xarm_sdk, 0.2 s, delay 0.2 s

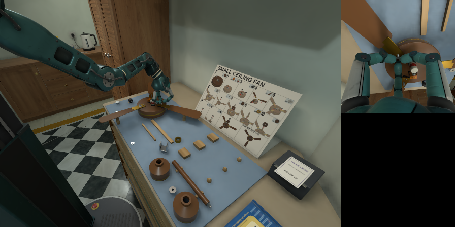R 424 402 90, -1 0 -100, -98 18 1, 12, tips 0 -14 136, 13 7 136, -12 7 136. Base. Camera 441 -378 566, 3 81 -58, 100 -6 -2
arm.set_servo_cartesian([424.1, 402.3, 89.9, 179.7, -0.1, -100.5])
arm.set_gripper_position(68)
arm.move_thumb(0.0, -14.3, 136.4)
arm.move_index(12.7, 7.3, 136.5)
arm.move_middle(-12.0, 6.9, 136.5)
base.move(0.0, 0.0, 0.0)

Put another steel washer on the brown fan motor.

arm.set_servo_cartesian([424.9, 402.2, 87.3, 179.8, 0.0, -100.5])
arm.set_gripper_position(0)
arm.move_thumb(0.0, -12.2, 135.3)
arm.move_index(7.6, 4.3, 133.2)
arm.move_middle(-7.5, 3.9, 133.4)
